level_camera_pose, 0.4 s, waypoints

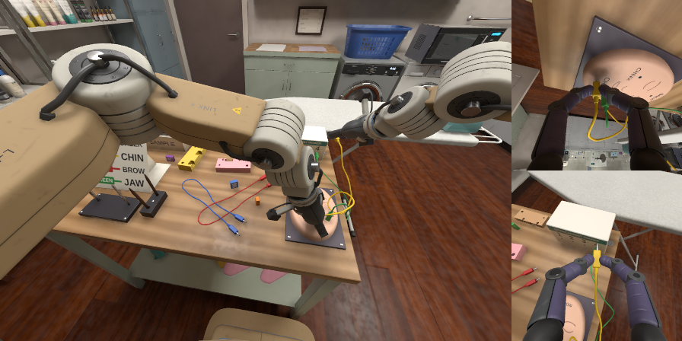R 248 289 454, -8 66 74, 99 0 11, 6, tips 0 -12 146, 0 11 146. L 154 404 230, 42 91 8, -26 3 97, 5, tips 0 10 145, 0 -11 145. Base. Camera 460, 0 69 73, 100 0 0
R562572363492566574599500511006t500500500i500500500 L539601308542591508474503597005t500500500i500500500 B500500500

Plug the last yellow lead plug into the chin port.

R562572364492566574599500511000t500514494i500481491 L539604308541591508474504597000t500474485i500538474
